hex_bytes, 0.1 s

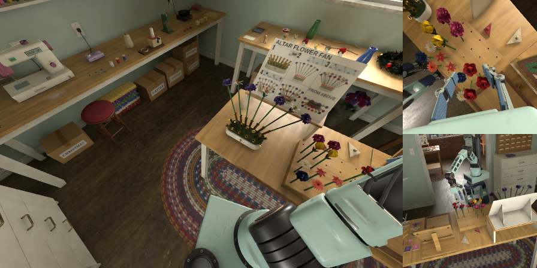R 696 519 214, -14 97 18, 90 5 43, 72. Base. Camera 787, 0 82 57, 100 0 0

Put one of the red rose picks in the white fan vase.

7FF7F087C80080080079E7FC802801
